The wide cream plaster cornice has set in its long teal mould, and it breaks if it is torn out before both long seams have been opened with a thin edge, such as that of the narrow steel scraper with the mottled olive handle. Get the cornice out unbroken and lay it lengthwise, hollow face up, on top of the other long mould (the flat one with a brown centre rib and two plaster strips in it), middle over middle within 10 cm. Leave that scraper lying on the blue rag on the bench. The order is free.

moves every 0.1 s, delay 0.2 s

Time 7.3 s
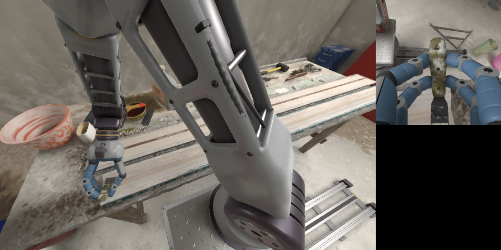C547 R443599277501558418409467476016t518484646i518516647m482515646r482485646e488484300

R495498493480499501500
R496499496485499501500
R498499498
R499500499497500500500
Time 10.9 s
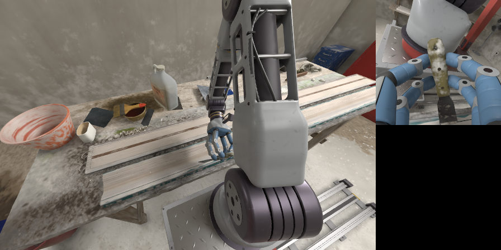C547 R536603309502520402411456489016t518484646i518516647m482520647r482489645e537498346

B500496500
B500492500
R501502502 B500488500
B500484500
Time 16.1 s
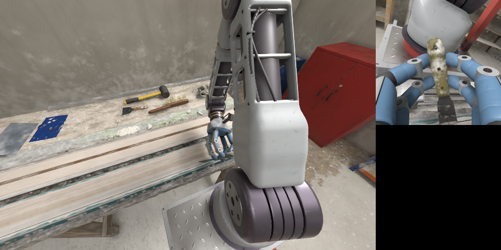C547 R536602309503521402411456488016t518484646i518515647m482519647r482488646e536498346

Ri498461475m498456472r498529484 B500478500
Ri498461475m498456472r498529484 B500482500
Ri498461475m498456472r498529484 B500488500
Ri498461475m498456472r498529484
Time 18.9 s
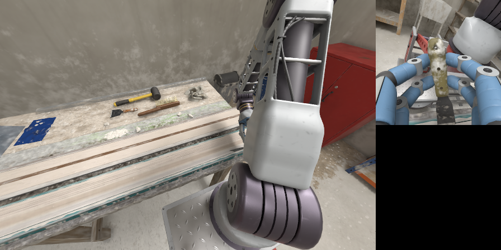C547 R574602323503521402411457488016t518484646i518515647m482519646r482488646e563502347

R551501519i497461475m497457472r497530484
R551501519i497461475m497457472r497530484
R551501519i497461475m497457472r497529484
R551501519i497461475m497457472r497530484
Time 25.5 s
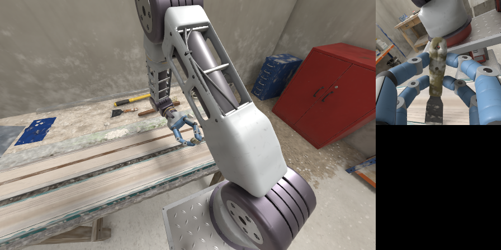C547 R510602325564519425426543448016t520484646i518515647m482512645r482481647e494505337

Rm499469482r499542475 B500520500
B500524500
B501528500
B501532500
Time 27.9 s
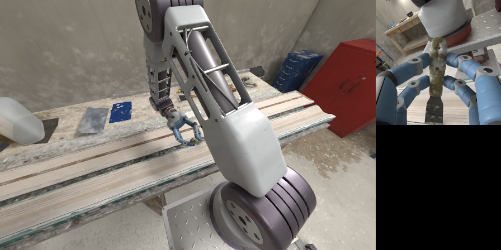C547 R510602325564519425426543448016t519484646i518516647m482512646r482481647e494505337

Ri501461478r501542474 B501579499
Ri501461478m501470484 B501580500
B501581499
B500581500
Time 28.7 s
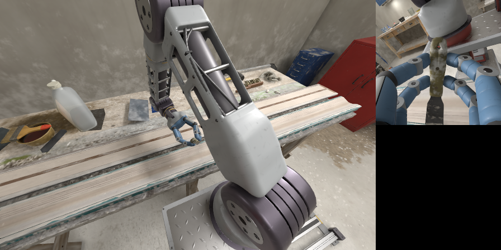C547 R510602325564519425426543448016t519484646i518516647m482513646r482482647e494505337

B500579499
B500578499
Ri501461477m501470483r501542473 B500577500
Ri501461477m501470483r501542473 B501576500
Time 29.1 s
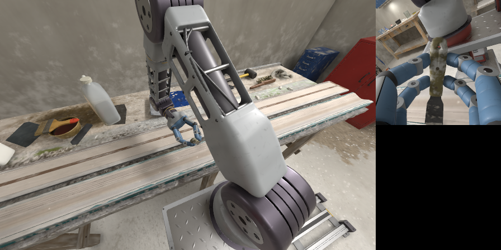C547 R510602325564519425426543448016t519484646i518516647m482513646r482482647e494505337

Ri501461477m501470483r501542473 B501574500
Ri501461477m501470483r501542473 B500573499
Ri501461477m501470483r501543473 B500571499
Ri501461477m501469483r501542473 B500569499
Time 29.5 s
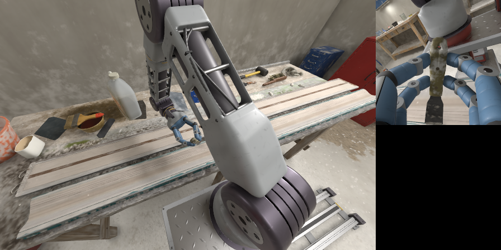C547 R510602325564519425426543448016t519484646i518516647m482513646r482482647e494505337

Ri501461477m501470483r501542473 B500567500
Ri501461477m501470483r501542473 B500565500
Ri501461477m501470483r501542473 B500563500
Ri501461477m501470484r501543473 B500561500
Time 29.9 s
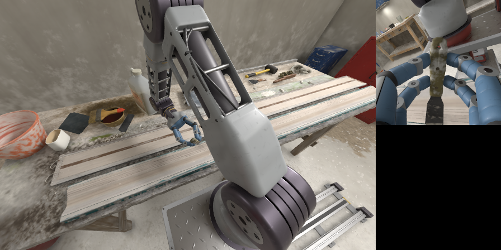C547 R510602325564519425426543448016t519484646i518516647m482513646r482482647e494505337

Ri501461477m501470484r501542473 B500558500
Ri501461477m502470484r501542473 B500555499
Ri501461477m502470484r501542473 B500552499
Ri501461477m502470484r501542473 B500549500
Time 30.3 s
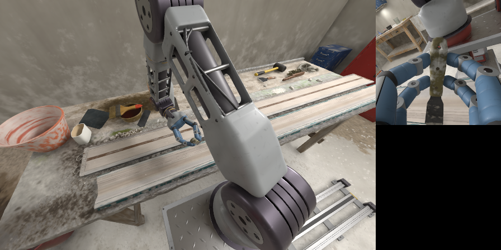C547 R510602325564519425426543448016t519485646i518516647m482513646r482482647e494505337

Ri502461477m502470484r501543473 B500546500
Ri502461477m502470484r501542473 B500543500
Ri502460477m502470484r501543473 B500540500
Ri502460477m502470484r502543473 B500536500
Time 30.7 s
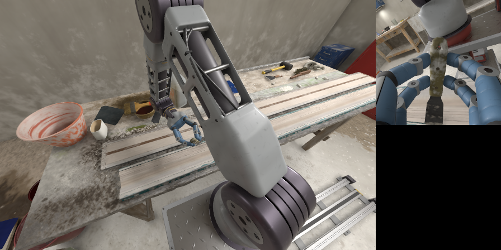C547 R510602325564519425426543448016t519485646i518517647m482513646r482482647e494505337

Ri502460477m502470484r502543473 B500533500
Ri502460477m502470484r502543473 B500529500
Ri502460477m502470484r502543473 B500526500
Ri502460477m502470484r502543473 B500522500
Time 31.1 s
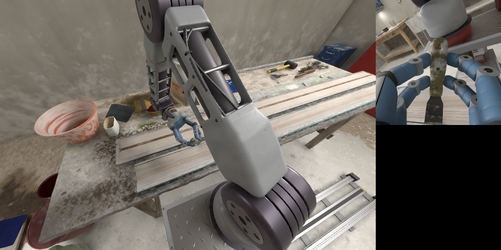C547 R510602325564519425426544448016t519485646i518517647m482513646r482482647e494505337

Ri502460477m502470484r502543473 B500519500
Ri502460477m502470484r502543473 B500515500
Ri502460477m502470484r502543473 B500511500
Rt498527485i502460477m502470484r502543473 B500507500
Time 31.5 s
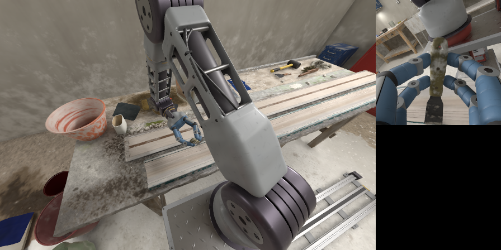C547 R510602325564519425426544448016t519485646i518517647m482513646r482482647e494505337

Ri502460477m502470484r502543473
Ri502460477m502470484r502543473
Rt499527485i502460477m502470484r502543472
Ri502460477m502470484r502543472
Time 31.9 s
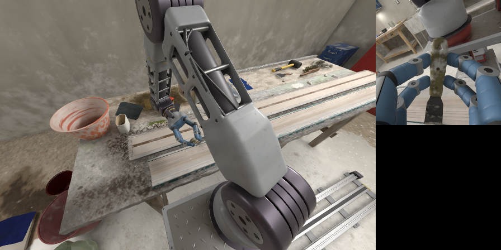C547 R510602325564519425426544448016t519485646i518517647m482513646r482482647e494505337

Ri502460477m502470484r502543472
Ri502460477m502470484r502543472
Ri502460477m502470484r502543472
Ri502460477m502470484r502543472
Ri502460477m502470484r502543472
Ri502460477m502470484r502543472
Ri502460477m502470484r502543472
R496500499500500501500i502460477m502470484r502543472
R486501495499500502500i502460477m502470484r502543472
R472502490498499503500i502460477m502469484r502543472
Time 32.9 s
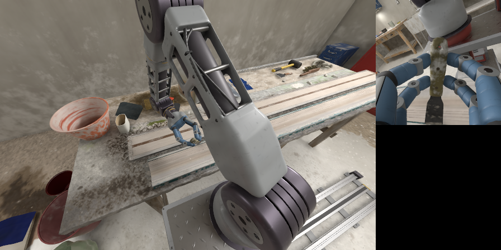C547 R510602325564519425426544448016t519485646i518517647m482513646r482482646e494505337

R459502485i502460476m502469483r502542472
R450501481i502459476m502470483r502543472
R447501479i502459476m502470483r502543472
R447501479498500503500i502459476m502470483r502543472
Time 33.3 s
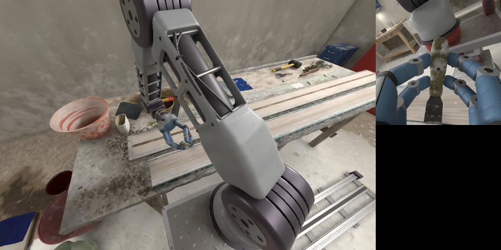C547 R498602320564519426427544448016t519485646i518517647m482513646r482482646e488506334

R447501480i502459476m502470483r502543472
R446501480i502459476m502469483r502543472
R446501479i502459476m502470483r502543472
R450501481i502459476m502469483r502543472
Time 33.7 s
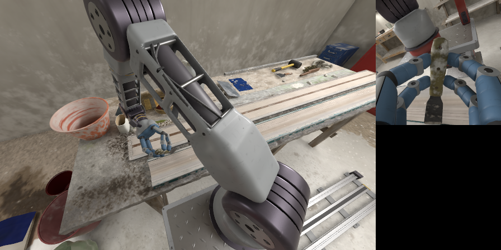C547 R477602312564519426427544448016t519485646i518517647m482513646r482482646e477510326

R460501485i502459476m502470483r502543472
R472501489i502459476m502470483r502543472
R486501494i502459476m502469483r502543472
Rt498526486i502459476m502470483r502543472
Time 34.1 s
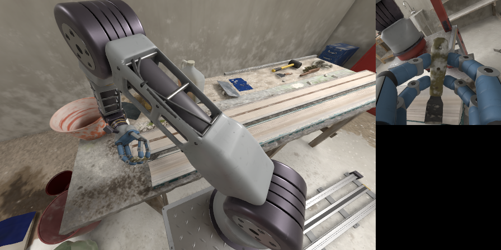C547 R460602305564519426427544448016t519485646i518517647m482513646r482482646e468515319

Ri502459476m502470483r502543472
Ri502459476m502470483r502543472
R497499499499501502500t499526486i502459476m503470483r502543472
R496496497501503502500i502459476m503470483r502543472
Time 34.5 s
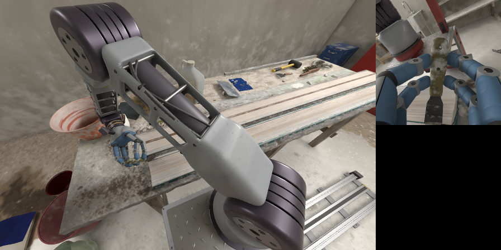C547 R458602304564519426426544448016t518485646i518517647m482513646r482482646e466515318

R494493495504505502500i502459476m503469483r502542472
R493490492508508501500i502459476m502467482r502541472
R490492489511511500500t499525487i502461477m502465482r502538475
R489497486514514499500t499519491i503469484m503473488r502530483
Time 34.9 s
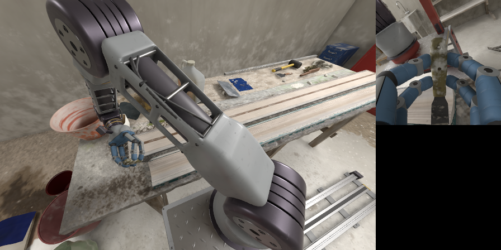C547 R456601302560524423423545454016t518485646i518517647m482516647r482486645e468513317

R487504485516516498500t500518492i503468484m503474489r502530484
R487507484517516498500t500521490i502464481m503470486r502533481
R486510485517516498500t500524488i502461477m502466482r502536478
R486511485517516498500t500526486i502458474m502462479r502539475
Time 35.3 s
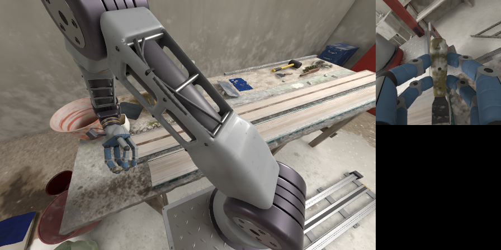C547 R450601296544539419418554481016t518485646i518517648m482517647r482486645e473504314

R486512487517516498500i502458474m502462479r502538475
R486511488517516499500i502458474m502462479r502538475
R486511489517516499500i502459475m502462479r502538475
R486511491517516498500i502459475m502462479r502538476
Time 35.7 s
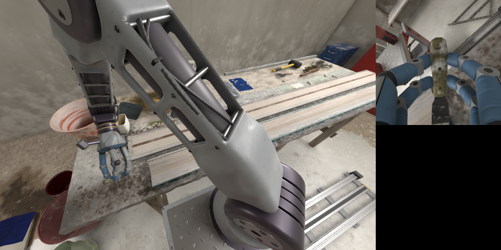C547 R444606290528557423419557513016t518486645i518517647m482517647r482486645e477497308

R486512492517516498500i502459475m502462479r502538476
R486512493518516498500i502458475m502462479r502538476
R486512494518516498500i502458475m502462479r502538476
R486512496517516498500t499525487i502458475m502462479r502538476
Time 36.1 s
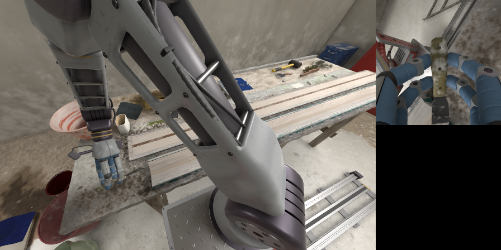C547 R438612286513574435427552544016t518486645i518517647m482517647r482486645e480490301

R488514498517516498500i502458474m502462478r502538476
R490516500517516498500i502458474m502462478r502538476
R493519503517516499500t500525487i502458474m502462478r502538476
R496522506517516499500i502458474m502462478r502537476
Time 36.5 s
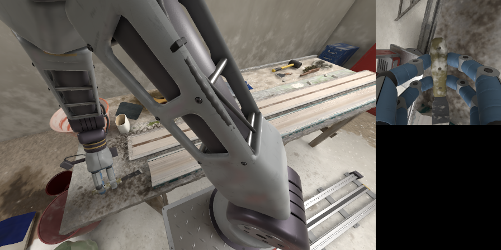C547 R432618286503588453442540571016t518486645i518517647m482517647r482486645e482486294

R497521507516515498500i502458474m502462478r502537476
R498518507513512498500i502458474m502462478r502537476
R499512505509508499500i502458474m502462478r502537476
Rt500524488i502460476m502463480r502536478
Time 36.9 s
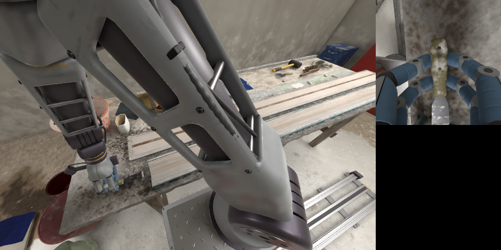C547 R430627288497597475460522589016t518486645i518517647m482517647r482486645e481485289

Rt500518492i502467483m502472487r502528485
R500500500501500500500i502467483m502472487r502528486
Ri502467482m502472486r502528485
Ri502467482m502472486r502528485
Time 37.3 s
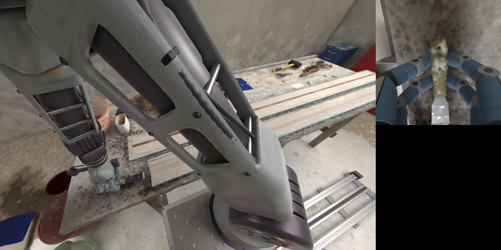C547 R430629290496598480464517592016t518485646i518517648m482517647r482486645e479486287

R503500501i502467482m502472487r502529485
R508502502502499501500i502467482m502472487r502529485
R513503503503499502500i502467482m502472487r502529485
R514502503i502467482m502472486r502528485
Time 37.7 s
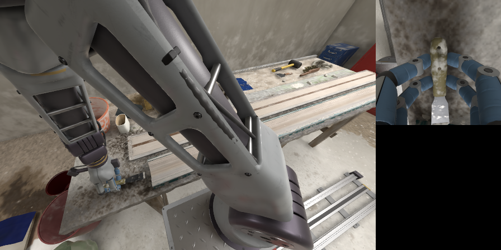C547 R431629290496598481464516592016t518485646i518517647m482517647r482485645e479486287

R512500504502500501500i502467482m502472486r502528485
R511500504t500518492i502467482m502472486r502528485
R512500505i502467482m502472486r502528485
R516501506t499521491i502463479m502469484r502532483
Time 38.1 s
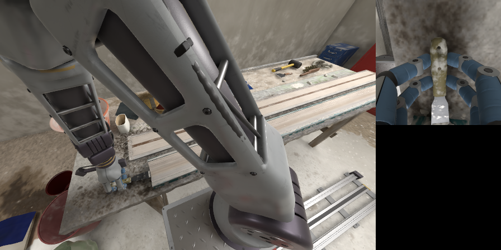C547 R436630291494599485463512592016t518485646i518517647m482517647r482485645e482484287

R520501508t500524488i500462478m500464479r500534482
R521501508t500527485i500459474m500461475r500537478
R522501508
R523500508t500527486m500461476
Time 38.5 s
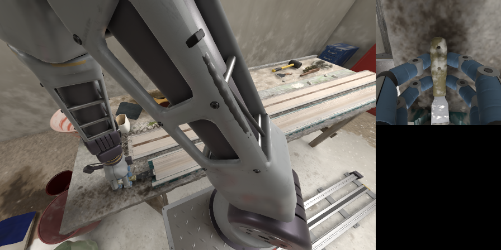C547 R441630294494599485463512592016t519485646i518517647m482516647r482485645e484483289

R523501507t500526486
R522501507
R519501507
R513500504
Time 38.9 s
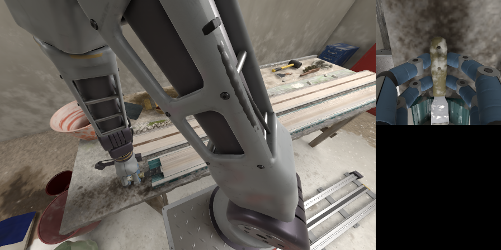C547 R449630297494599485463512592016t519485646i518517647m482516647r482485645e488481291

hold
hold
hold
R501494500
R500486500
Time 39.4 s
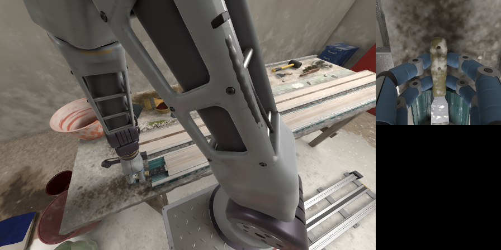C547 R453630298494599485463512592016t519485646i518517647m482516647r482485645e490480292

R499477500
R499474503500499499500
R503477511501491500500t499521490i500466481m500469483r500531484
R507483520502483501500t499518492i500469484m500472486r500528487
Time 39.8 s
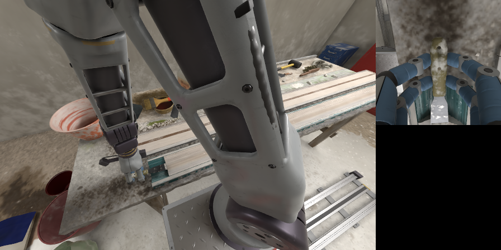C547 R453625298494599485463512592016t519485646i518517647m482516647r482485645e494477290

R512489527502479501500t500520491i500467482m500470484r500529485
R515492531502477501500t500523489i500463479m500466481r500533482
R516494533503476501500t500525487i500460476m500463478r500536478
R515493533503476501500t500527486i500459475m500462477r500538477
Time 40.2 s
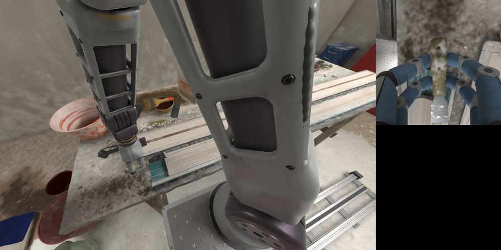C547 R455617306496599486446510583016t518485646i518517647m482516647r482485646e501474291

R515494532503476501500
R516494532503476501500
R516494532503476501500
R516493532503476501500
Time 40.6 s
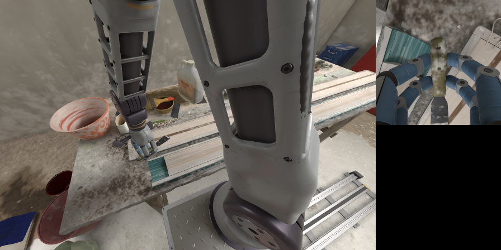C547 R462614319499599488420506560016t519485646i518517647m482516647r482485646e505473295

R516493532503476501500
R516493532503475501500
R516494533503475501500
R516494532503476502500
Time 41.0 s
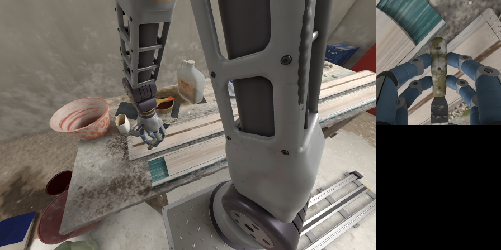C547 R468612333500600491405503530016t519485646i518517647m482516647r482485646e509473299

R516494532503476502500
R515493531503477501500
R512494526502481500500
R509496519502486500500
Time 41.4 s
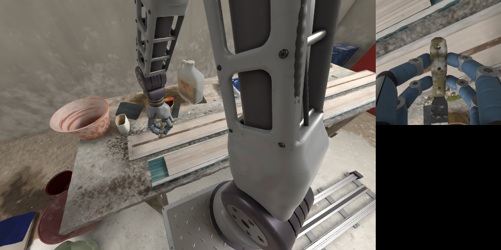C547 R475609347499600495400499495016t519485646i518517647m482516647r482485646e513473303

R505498510501492500500
hold
R500500500
hold
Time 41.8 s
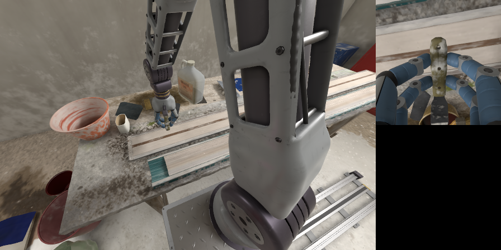C547 R478607355500600497403499474016t519485646i518517647m482516647r482485646e515474305

hold
B500495500
B500486500
B500476500
B500466500
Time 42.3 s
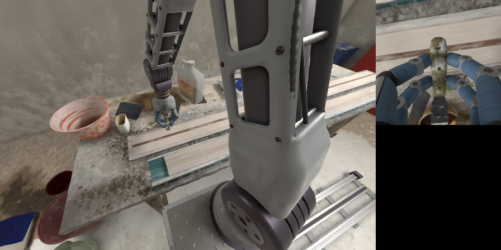C547 R479607355500600497403499474016t519485646i518517647m482516647r482485646e516474305

B500457501
Rt500521490i500466482m500469484r500531483 B500448501
Rt500519491i500469484m500472486r500529485 B500442500
B500436500
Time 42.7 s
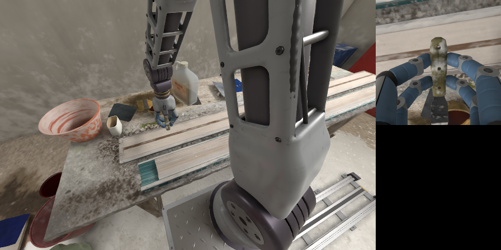C547 R479607355500600497403499474016t519485646i518517647m482516647r482485646e515474305

B500432501
B500429501
B500428500
B500428500
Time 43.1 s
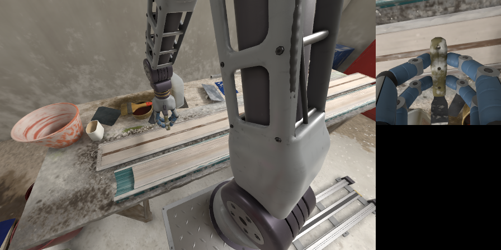C547 R479607355500600497403499474016t519485646i518517647m482516647r482485646e515474305

B500429501
B500432501
B500437501
B500443500
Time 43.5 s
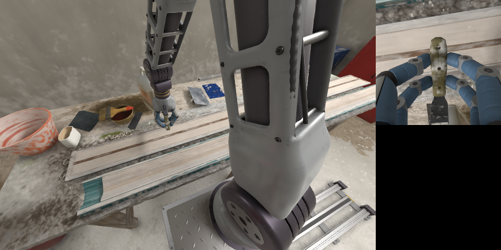C547 R479607355500600497403499474016t519485646i518517647m482516647r482485646e515474305

B499450500
B499457500
B500466501
B501476500
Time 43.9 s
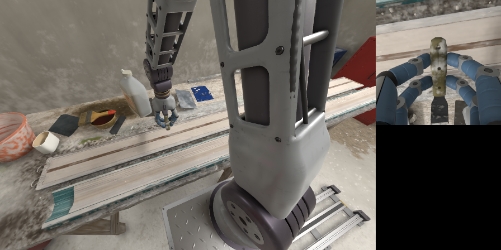C547 R478607355500600497403499474016t519485646i518517647m482516647r482485646e515474305

B500486500
hold
hold
hold
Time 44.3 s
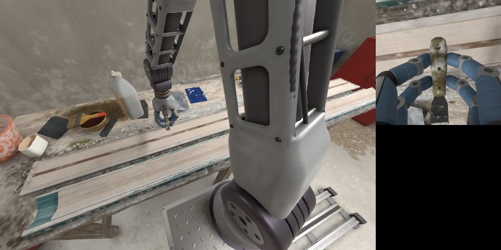C547 R479607355500600497403499474016t519485646i518517647m482516647r482485646e515474305

hold
hold
R506502512
R513504525
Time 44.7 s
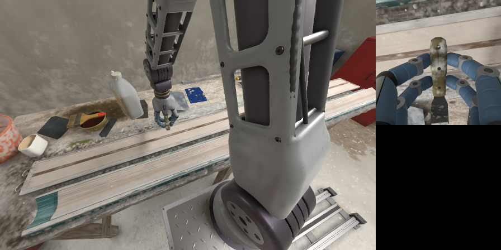C547 R479607355500600497403499474016t519485646i518517647m482516647r482485646e515474305

R520506541
R524506551
R527508557
R528508558501500500500t499520490i501467483m501471485r501531483
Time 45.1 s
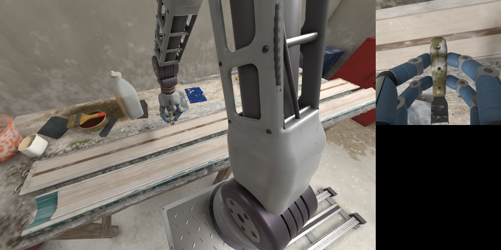C547 R484609367500600497403499474016t519485646i518517647m482516647r482485646e516476311

R528508558t499523489i501464480m501467483r501534480
R528508558t500525487i501461477m501464479r501537477
R527507557t500527486i501459475m501462478r501539475
R527508557m501462478
